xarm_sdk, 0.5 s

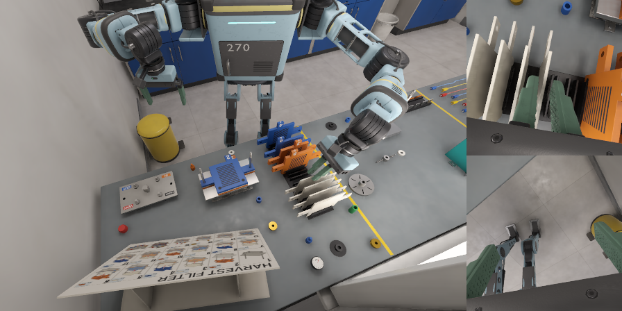R 419 -290 240, 0 0 -100, 0 -100 0, 110. L 632 210 127, 19 -47 -86, -92 -39 0, 15. Base. Camera 986 -10 726, -57 -6 -82, -5 100 -4
right.set_servo_cartesian([419.2, -289.6, 239.5, -179.8, 0.0, 0.1])
right.set_gripper_position(850)
left.set_servo_cartesian([631.8, 209.5, 127.0, 179.7, -30.3, -66.7])
left.set_gripper_position(118)
base.move(0.0, 0.0, 0.0)

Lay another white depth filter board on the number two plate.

right.set_servo_cartesian([419.3, -289.6, 239.6, -179.8, 0.0, 0.1])
left.set_servo_cartesian([631.6, 209.2, 111.3, 179.5, -30.2, -66.6])
base.move(-0.1, 0.2, 0.0)
